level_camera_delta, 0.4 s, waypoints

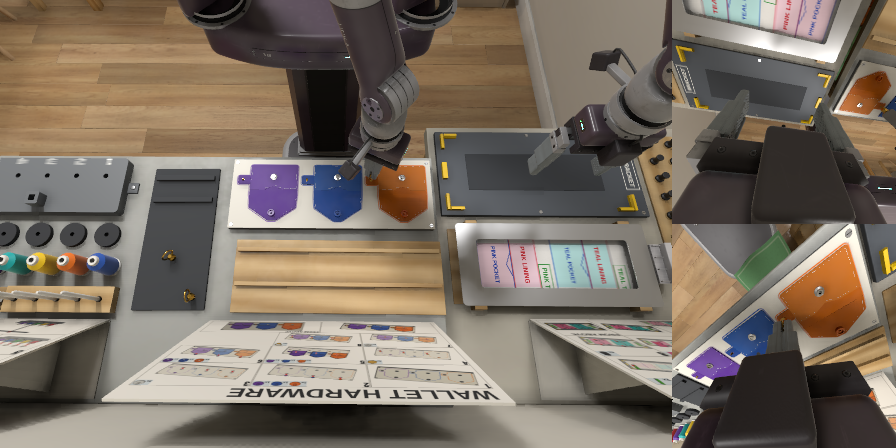R 71 619 323, 0 100 0, 90 0 -44, 3. L 374 504 272, 0 100 0, -100 0 1, 94. Base. Camera 682, 0 95 32, 100 0 0

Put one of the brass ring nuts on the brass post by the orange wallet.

R500507498500500500498 L500500500500500500500 B500500500
